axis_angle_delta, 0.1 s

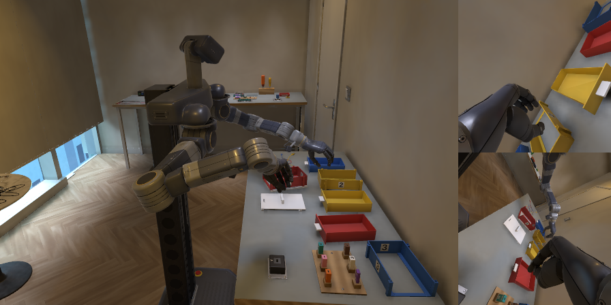R 364 -315 1091, 42 14 -90, -4 99 13, 0, tips 9 48 118, 19 40 121, 5 53 126, -12 51 122, -28 53 109. L 583 144 981, 42 13 -90, -85 39 -35, 33, tips 15 -23 124, 21 -71 125, 4 -71 125, -13 -71 121, -27 -74 109. Base. Camera 317 -1218 1570, -12 92 -36, 99 11 -4

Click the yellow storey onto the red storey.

right position: 0.0 0.1 0.0; rotation: -0.93 -0.33 -0.14 0.1; gripper: 0.1; thumb: 0.6 1.8 -1.1; index: 0.3 -0.7 -0.3; middle: -0.1 -1.1 -0.6; ring: -0.1 0.0 0.0; little: 0.0 0.0 0.0
left position: 0.0 0.1 0.0; rotation: -0.85 -0.49 -0.19 0.1; gripper: 3.3; thumb: 0.1 0.0 0.0; index: 0.0 0.0 0.0; middle: 0.0 0.1 0.0; ring: 0.0 0.0 0.0; little: 0.0 0.0 0.0
base: 1.9 -2.5 0.1
